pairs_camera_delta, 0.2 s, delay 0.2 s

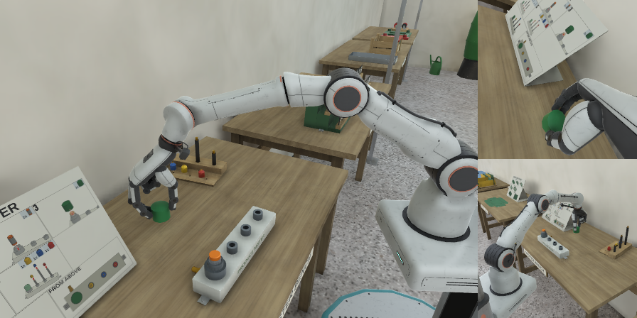R -232 143 1012, 16 85 51, -97 23 -9, 46, tips 21 33 176, 34 100 178, 8 99 178, -14 58 81, -31 58 73. Base. Camera 697, 1 -88 -48

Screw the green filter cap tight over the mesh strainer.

position x=+34 y=-2 z=-48 rotation rx=-0.5 ry=-21.5 rz=-12.3 grip=-15 thumb thumb_x=+2 thumb_y=+23 thumb_z=-6 index index_x=-2 index_y=-14 index_z=-3 middle middle_x=+1 middle_y=-12 middle_z=-4 ring ring_x=+0 ring_y=+3 ring_z=-2 little little_x=+0 little_y=+1 little_z=-1 | base forward=+0 left=+0 turn_left=+0.0
